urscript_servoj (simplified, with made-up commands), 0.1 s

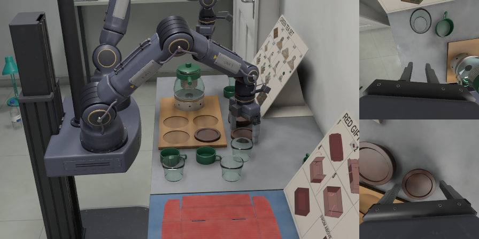R joints -8 48 4 84 -28 56 -2, 539 -128 17, 0 0 -100, 50 -87 1, 108. L joints 5 19 -2 91 -20 68 -15, 463 320 152, 0 0 -100, -26 -97 0, 34. Torso joints 442. Base. Camera 265 -1587 871, 3 88 -48, 100 -6 -3
right: servoj([-0.1323, 0.8356, 0.0742, 1.4607, -0.4970, 0.9696, -0.0288])
right: rq_move(4)
left: servoj([0.0853, 0.3304, -0.0435, 1.5897, -0.3569, 1.1951, -0.2644])
left: rq_move(177)
set_torso([0.442])
set_base([0.000, 0.000, 0.0000])

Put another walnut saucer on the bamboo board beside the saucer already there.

right: servoj([-0.1327, 0.8334, 0.0740, 1.4624, -0.4978, 0.9701, -0.0292])
right: rq_move(67)
set_base([0.000, 0.000, -0.0001])
